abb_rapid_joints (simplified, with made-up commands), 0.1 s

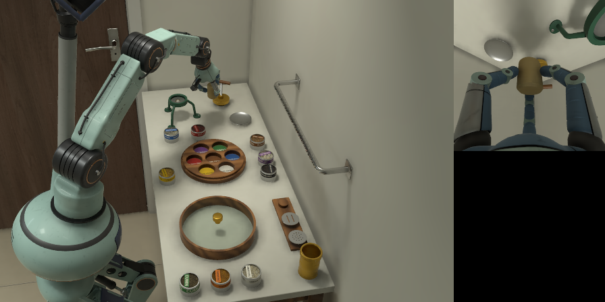R joints -50 38 73 -13 39 -52, 442 532 151, 27 31 -91, -34 92 21, 42, tips 0 -29 146, 25 14 146, -26 15 146. Torso joints 201. Base. Camera 152 -1235 1247, 15 77 -62, 98 -18 2
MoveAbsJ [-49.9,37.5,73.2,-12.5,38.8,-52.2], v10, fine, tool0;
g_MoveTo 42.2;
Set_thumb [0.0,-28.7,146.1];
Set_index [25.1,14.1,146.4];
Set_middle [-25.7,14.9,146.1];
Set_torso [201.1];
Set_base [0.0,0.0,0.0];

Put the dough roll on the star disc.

MoveAbsJ [-53.9,34.3,78.8,-13.6,37.7,-50.8], v300, fine, tool0;
g_MoveTo 27.6;
Set_thumb [0.0,-23.9,144.6];
Set_index [18.7,11.2,144.5];
Set_middle [-19.7,11.7,144.4];
Set_base [0.0,0.2,0.0];
